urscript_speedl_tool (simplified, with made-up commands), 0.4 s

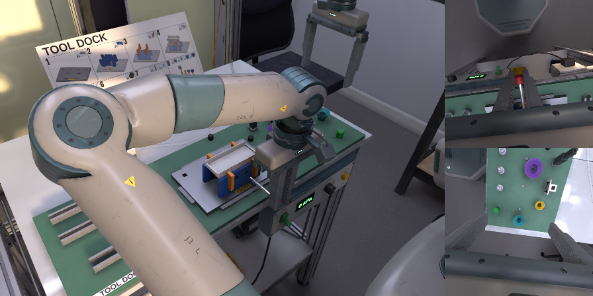R 278 435 825, 0 100 0, -61 0 79, 128. L 127 556 485, 0 100 -1, -79 -1 -61, 17. Base. Camera 1485, 1 65 76, 100 -2 0

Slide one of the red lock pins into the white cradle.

right: speedl(in_tool([0.000, 0.000, 0.000, 0.00, 0.00, 0.00]), a=5)
right: rq_move(0)
left: speedl(in_tool([-0.012, -0.002, 0.000, 0.00, 0.00, 0.00]), a=5)
left: rq_move(255)
set_base([0.000, 0.000, 0.000])
